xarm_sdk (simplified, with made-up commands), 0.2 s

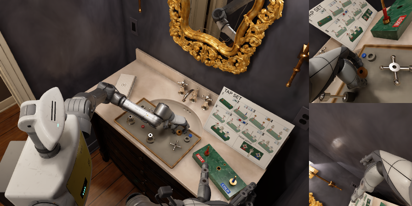R 583 -144 688, 50 85 -13, 86 -51 -3, 104, tips 9 -10 133, 25 112 135, 7 113 135, -11 113 131. L 543 473 23, 0 0 -100, -99 -17 0, 44, tips 14 -20 134, 25 -81 135, 6 -81 135, -11 -43 71. Base. Camera 402 -435 1288, -1 67 -74, 100 0 -1
right.set_servo_cartesian([582.6, -144.3, 688.0, -169.2, -82.1, 48.7])
right.set_gripper_position(850)
right.move_thumb(8.8, -10.0, 133.1)
right.move_index(24.9, 112.3, 134.9)
right.move_middle(6.5, 112.7, 135.3)
right.move_ring(-11.4, 113.1, 131.3)
left.set_servo_cartesian([543.1, 472.6, 23.1, 180.0, 0.1, -80.3])
left.set_gripper_position(364)
left.move_thumb(13.6, -20.5, 133.9)
left.move_index(25.2, -81.0, 134.9)
left.move_middle(6.5, -81.1, 135.2)
left.move_ring(-10.6, -43.2, 70.9)
base.move(0.0, 0.0, 0.0)

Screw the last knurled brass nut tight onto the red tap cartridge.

right.set_servo_cartesian([583.0, -144.6, 687.8, -168.3, -82.2, 47.8])
left.set_servo_cartesian([543.1, 472.5, 22.7, 180.1, 0.1, -80.3])
left.set_gripper_position(352)
left.move_thumb(13.6, -22.5, 133.9)
left.move_index(25.1, -81.1, 134.9)
left.move_middle(6.5, -79.1, 135.2)
left.move_ring(-10.6, -43.2, 71.0)
